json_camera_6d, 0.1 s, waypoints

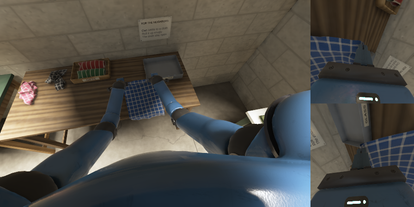R -17 -206 1002, -14 -27 95, 13 95 29, 3. L -259 -164 980, -13 -27 95, -14 -95 -29, 3. Base. Camera 928, 0 -48 -88
{"right": {"position": [-0.017, -0.206, 1.002], "rotation": [0.981, -0.168, 0.092, 0.135, 0.947, 0.292], "gripper": 0.003}, "left": {"position": [-0.259, -0.164, 0.980], "rotation": [-0.982, 0.168, -0.090, -0.136, -0.948, -0.287], "gripper": 0.003}, "base": [0.000, 0.000, 0.000]}

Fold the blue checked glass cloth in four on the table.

{"right": {"position": [-0.009, -0.215, 0.997], "rotation": [0.981, -0.169, 0.091, 0.130, 0.933, 0.336], "gripper": 0.004}, "left": {"position": [-0.252, -0.185, 0.976], "rotation": [-0.982, 0.164, -0.095, -0.124, -0.933, -0.337], "gripper": 0.003}, "base": [0.000, 0.000, 0.000]}
